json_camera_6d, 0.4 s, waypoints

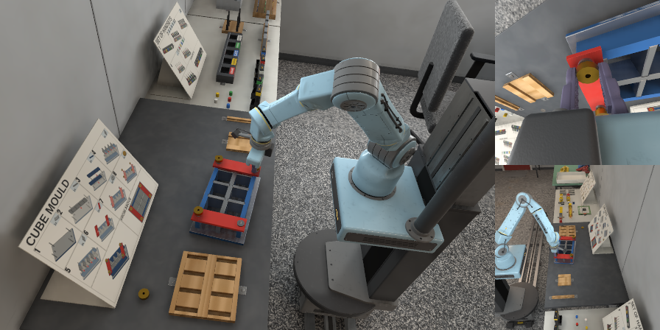R 32 -6 1180, -10 69 71, -31 66 -68, 25. Base. Camera 928, 10 -69 -71
{"arm": {"position": [0.032, -0.006, 1.180], "rotation": [0.946, 0.290, -0.147, -0.309, 0.661, -0.684], "gripper": 0.025}, "base": [0.000, 0.000, 0.000]}

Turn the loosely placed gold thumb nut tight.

{"arm": {"position": [0.033, -0.006, 1.181], "rotation": [0.946, 0.290, -0.147, -0.309, 0.661, -0.684], "gripper": 0.038}, "base": [0.000, 0.000, 0.000]}
